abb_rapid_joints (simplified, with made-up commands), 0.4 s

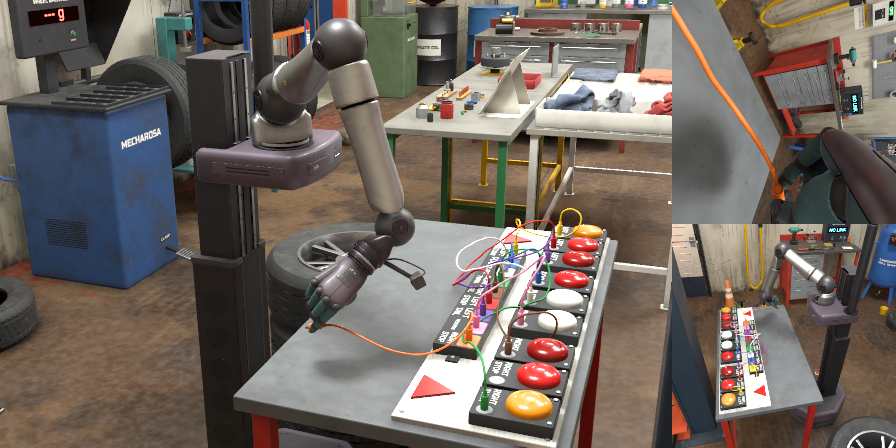R joints 43 65 9 96 101 -62 -70, 297 -366 80, -59 0 -81, -5 -100 4, 1, tips 11 35 124, 16 56 126, 7 45 63, -10 43 56, -22 42 51. Torso joints 878. Base. Camera 877 -1640 764, -37 87 -33, 92 38 -2
MoveAbsJ [42.9,65.3,9.1,95.9,101.5,-61.9,-70.3], v10, fine, tool0;
g_MoveTo 1.0;
Set_thumb [11.4,34.7,124.4];
Set_index [15.9,56.4,126.2];
Set_middle [6.6,45.1,62.6];
Set_ring [-9.7,42.6,55.9];
Set_little [-21.7,41.6,50.9];
Set_torso [877.8];
Set_base [0.0,0.0,0.0];

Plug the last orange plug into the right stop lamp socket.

MoveAbsJ [51.9,54.2,13.0,98.4,96.9,-44.1,-74.8], v200, fine, tool0;
g_MoveTo 0.0;
Set_thumb [14.5,49.5,119.6];
Set_index [18.2,42.0,121.1];
Set_middle [6.6,45.0,63.2];
Set_ring [-10.0,42.1,56.4];
Set_little [-21.4,41.7,50.9];
Set_base [0.0,-0.1,0.0];
